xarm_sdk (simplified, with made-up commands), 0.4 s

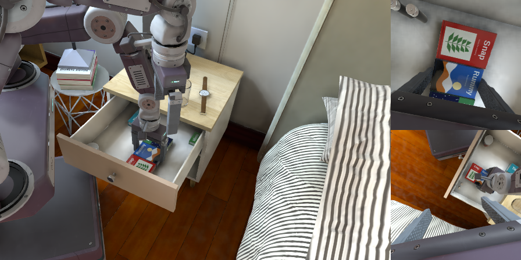R 425 -89 375, 0 0 -100, 0 100 0, 110. L 424 79 19, 0 0 -100, -75 66 0, 96. Camera 282 -576 841, 30 63 -71, 94 -31 12
right.set_servo_cartesian([425.5, -88.9, 375.2, 180.0, 0.0, 180.0])
right.set_gripper_position(850)
left.set_servo_cartesian([423.5, 78.9, 18.7, -179.9, 0.0, -131.3])
left.set_gripper_position(742)

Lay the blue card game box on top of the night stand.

left.set_servo_cartesian([423.0, 78.5, 29.5, -179.8, 0.0, -131.3])
left.set_gripper_position(719)
